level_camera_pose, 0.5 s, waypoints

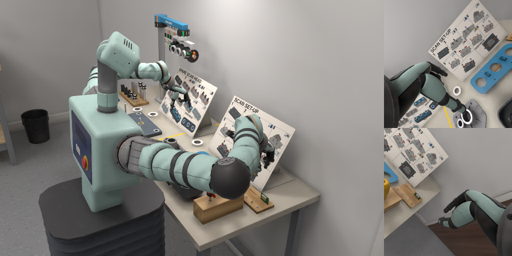R 243 662 1017, 0 100 0, 81 0 58, 8, tips 12 25 105, 13 53 106, 6 37 62. L -42 670 1521, 2 100 -5, -90 0 -43, 55, tips 13 7 104, 13 -84 105, 6 -37 63. Base. Camera 1746, 1 46 89, 100 -1 0
R561666504500600500581500558008t500500500i500500500m500500500 L489668630502600495410500457055t500500500i500500500m500500500 B500500500

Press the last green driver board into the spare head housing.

L510676610508598483410500455021t500475500i500523500
